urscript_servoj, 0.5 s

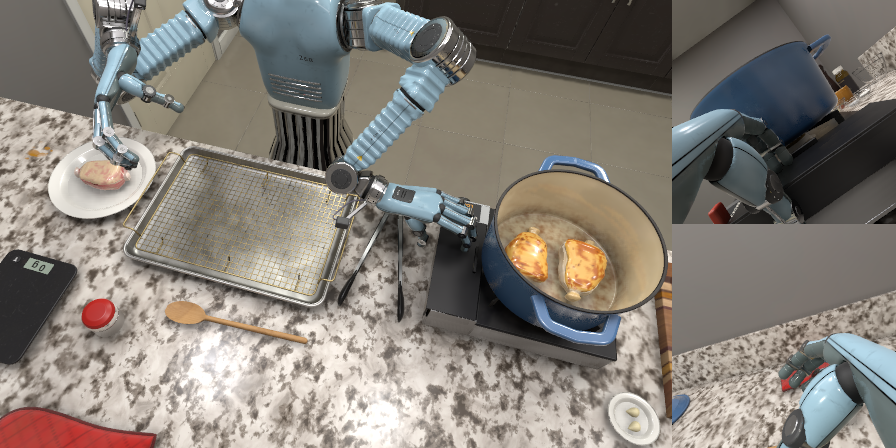R joints 67 47 -3 116 57 -87 88, 586 -78 307, 11 83 -55, 99 -14 -1, 108, tips 16 23 126, 25 155 127, 7 155 127, -11 156 122, -28 156 103. L joints 119 67 -134 106 58 -105 146, 527 462 85, 10 45 -89, -6 -89 -46, 76, tips 16 -43 128, 25 -136 128, 7 -136 127, -11 -136 122, -28 -139 106. Torso joints 326. Camera 1028 372 880, -51 -14 -85, -27 96 1
servoj([1.1726, 0.8204, -0.0559, 2.0177, 0.9996, -1.5259, 1.5298]) # right
rq_move(0) # right
set_thumb([0.016, 0.023, 0.126]) # right
set_index([0.025, 0.155, 0.127]) # right
set_middle([0.007, 0.155, 0.127]) # right
set_ring([-0.011, 0.156, 0.122]) # right
set_little([-0.028, 0.156, 0.103]) # right
servoj([2.0816, 1.1643, -2.3317, 1.8527, 1.0078, -1.8390, 2.5444]) # left
rq_move(76) # left
set_thumb([0.016, -0.043, 0.128]) # left
set_index([0.025, -0.136, 0.128]) # left
set_middle([0.007, -0.136, 0.127]) # left
set_ring([-0.011, -0.136, 0.122]) # left
set_little([-0.028, -0.139, 0.106]) # left
set_torso([0.326])

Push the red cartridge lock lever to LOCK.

servoj([1.1714, 0.8211, -0.0544, 2.0192, 1.0004, -1.5263, 1.5300]) # right
servoj([2.1072, 1.1912, -2.2966, 2.0507, 1.0652, -1.9683, 2.6692]) # left
set_middle([0.006, -0.135, 0.128]) # left
